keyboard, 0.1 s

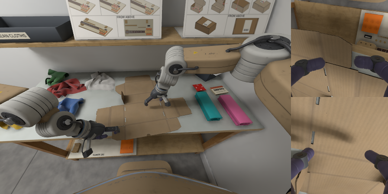R 53 460 361, -15 96 22, -91 -5 -42, 80, tips 0 -48 146, 0 48 146. L -161 469 169, 37 91 21, -90 40 -15, 40, tips 0 29 130, 0 -28 130. Base. Head -3 49. Camera 1308, 0 75 66, 100 0 0

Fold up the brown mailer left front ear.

R> a7 f5 s5 q3 l1 x1
